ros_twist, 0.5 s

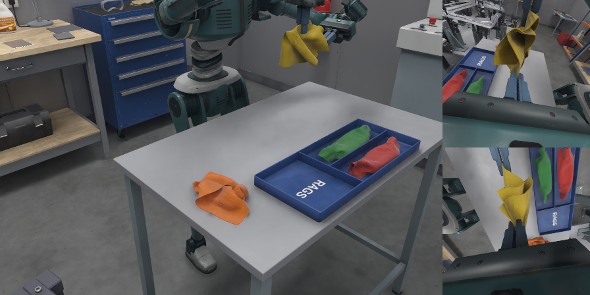R 446 -33 370, -1 1 -100, 100 -1 -1, 3. L 446 76 300, 0 -92 -40, -100 0 -1, 2. Base. Camera 1201 -1049 665, -65 58 -49, 67 74 -2

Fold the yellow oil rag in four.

right_twist: {linear: {x: 0.000, y: 0.000, z: 0.000}, angular: {x: 0.00, y: 0.00, z: 0.00}}
right_gripper: {position: 0.001}
left_twist: {linear: {x: -0.004, y: 0.020, z: 0.077}, angular: {x: 0.33, y: 0.00, z: 0.00}}
left_gripper: {position: 0.000}
cmd_vel: {linear: {x: 0.000, y: 0.000}, angular: {z: 0.000}}
